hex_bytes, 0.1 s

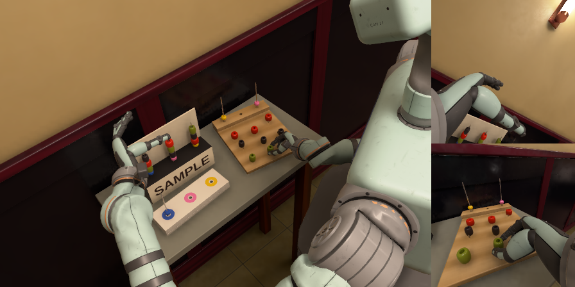R 65 933 842, -74 66 15, 20 0 98, 6, tips 13 25 104, 13 51 105, 5 37 59. L -211 560 595, 54 4 84, 82 19 -54, 81, tips 13 10 103, 18 -89 104, 3 -89 105. Camera 962, -9 72 69, 99 12 0

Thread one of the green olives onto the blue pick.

8547F27C6800800800FFF8008008008008008008008008008018037FC800800800000800800800800800800800800800
